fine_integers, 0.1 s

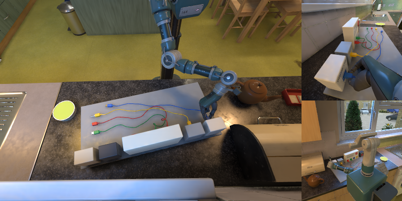R 667 -48 66, 61 0 -79, -10 -99 -7, 3, tips 11 35 123, 15 60 126, 7 45 62, -10 43 56, -22 42 51. Base. Camera 850 -387 769, -45 9 -89, 23 97 -3
66719,-4759,6629,-29346,1812,-10006,263,1077,3474,12317,1547,5957,12624,688,4518,6237,-1025,4306,5614,-2159,4208,5105,0,0,0

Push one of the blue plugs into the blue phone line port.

66634,-4842,6439,-29462,856,-10089,0,1829,6504,10953,2258,2397,10797,678,4483,6266,-1040,4327,5598,-2112,4210,5095,32,8,10
